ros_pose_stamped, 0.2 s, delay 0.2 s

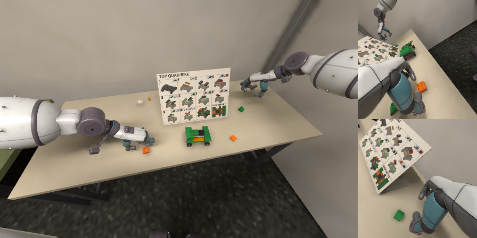R 860 -369 127, 1 -1 -100, 65 76 -1, 26, tips 24 26 133, 25 90 135, 9 54 92. L 469 228 48, 1 0 -100, -36 93 -1, 26, tips 24 -26 133, 25 -90 135, 9 -54 93. Base. Head 6 51. Camera 217 9 606, 63 7 -77, 11 -99 0
right_pose: {position: {x: 0.8598, y: -0.3687, z: 0.1275}, orientation: {x: 0.346, y: 0.938, z: -0.004, w: 0.004}}
right_gripper: {position: 0.0257}
right_thumb: {thumb_x: 0.0245, thumb_y: 0.0261, thumb_z: 0.1331}
right_index: {index_x: 0.0251, index_y: 0.0900, index_z: 0.1349}
right_middle: {middle_x: 0.0090, middle_y: 0.0543, middle_z: 0.0924}
left_pose: {position: {x: 0.4688, y: 0.2275, z: 0.0485}, orientation: {x: -0.184, y: 0.983, z: -0.002, w: 0.005}}
left_gripper: {position: 0.0257}
left_thumb: {thumb_x: 0.0244, thumb_y: -0.0261, thumb_z: 0.1335}
left_index: {index_x: 0.0252, index_y: -0.0902, index_z: 0.1353}
left_middle: {middle_x: 0.0090, middle_y: -0.0543, middle_z: 0.0927}
base: {forward: 0.0000, left: 0.0000, turn_left: 0.000}
head: {pan: 0.109, tilt: 0.885}

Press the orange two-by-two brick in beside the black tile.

right_pose: {position: {x: 0.8605, y: -0.3690, z: 0.1268}, orientation: {x: 0.346, y: 0.938, z: -0.004, w: 0.004}}
right_gripper: {position: 0.0256}
right_thumb: {thumb_x: 0.0247, thumb_y: 0.0258, thumb_z: 0.1336}
right_middle: {middle_x: 0.0090, middle_y: 0.0543, middle_z: 0.0925}
left_pose: {position: {x: 0.4757, y: 0.2116, z: 0.0152}, orientation: {x: -0.171, y: 0.985, z: -0.002, w: 0.005}}
left_gripper: {position: 0.0259}
left_middle: {middle_x: 0.0090, middle_y: -0.0543, middle_z: 0.0928}
